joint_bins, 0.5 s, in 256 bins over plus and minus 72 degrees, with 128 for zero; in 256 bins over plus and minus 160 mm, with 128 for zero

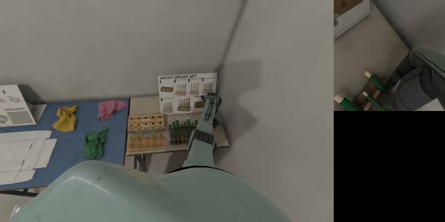R joints -17 38 45 -16 -88 55, 650 148 792, -48 12 -87, 64 -63 -44, 0, tips 19 42 148, 22 68 150, 8 54 77, -13 50 69. Torso joints 707. Base. Head 40 54. Camera 86 47 1677, 45 37 -81, 64 -77 0

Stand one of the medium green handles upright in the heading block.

130 109 174 137 119 124 0 128 128 128 128 128 128 128 128 127 128 130 128 128 128 128 128 128 128
